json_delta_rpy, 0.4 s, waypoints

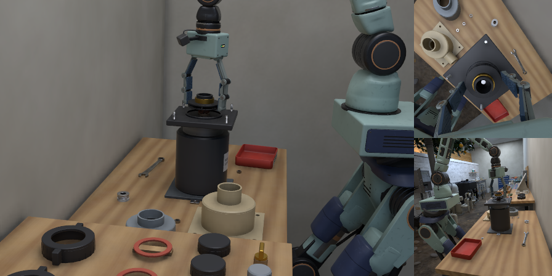R 459 -57 252, 1 0 -100, 81 -59 1, 97. Camera 507 1360 571, -4 -96 -28, -100 3 4

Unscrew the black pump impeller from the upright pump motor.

{"arm": {"position": {"x": 0.0, "y": -0.3, "z": -0.7}, "rotation": {"roll": 0.5, "pitch": 0.0, "yaw": -49.3}}}
